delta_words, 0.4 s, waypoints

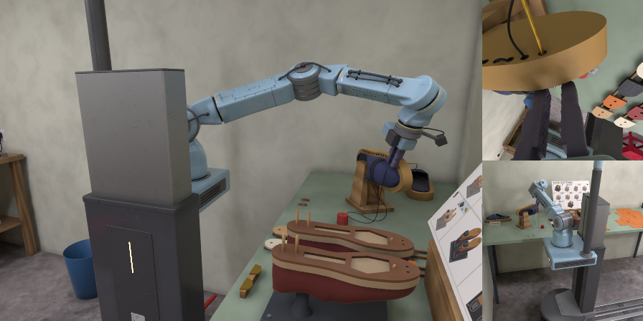R 419 227 866, -12 93 34, 10 35 -93, 12. Base. Camera 1222, -1 24 97, 100 2 0

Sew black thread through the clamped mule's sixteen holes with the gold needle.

R right 2 away 3 tipaway 0 close 12 B500500500
